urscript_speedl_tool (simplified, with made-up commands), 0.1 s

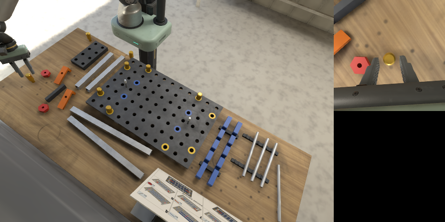R -622 746 602, 15 94 -30, -89 0 -46, 38. Base. Camera 807, 6 87 49, 100 -7 0

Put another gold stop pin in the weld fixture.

speedl(in_tool([-0.004, -0.005, 0.068, 0.00, 0.00, 0.00]), a=5)
rq_move(168)
set_base([0.000, 0.000, 0.00])
